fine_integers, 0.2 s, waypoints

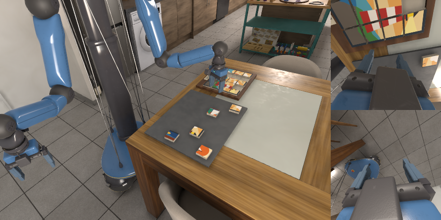R 445 -457 855, 0 0 -100, 0 -100 0, 94. L 367 457 820, 0 0 -100, 100 2 0, 66. Base. Camera 1068 -208 1452, -69 33 -64, 49 87 -8
44539,-45739,85456,31411,-1,-11,9400,36743,45726,81970,-21990,-22348,11,6589,0,0,0

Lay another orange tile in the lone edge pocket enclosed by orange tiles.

44538,-45715,85467,31416,0,-4,9400,40413,40612,81956,-24374,-19849,-58,6589,1,1,-3
